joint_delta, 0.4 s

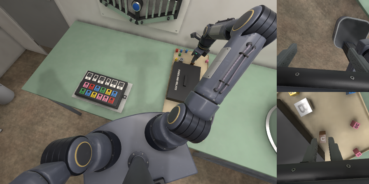R joints 38 43 0 78 -20 49 -55, 454 -520 61, 0 0 -100, 49 -87 0, 23. L joints -7 -30 -32 106 -34 92 -20, 171 460 357, 0 0 -100, 10 -99 0, 110. Torso joints 574. Base. Head -15 66. Camera 29 -16 744, 39 -10 -91, -26 -97 0

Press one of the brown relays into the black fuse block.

R504513498503498483500499 L500500499501500499500500 B500500500
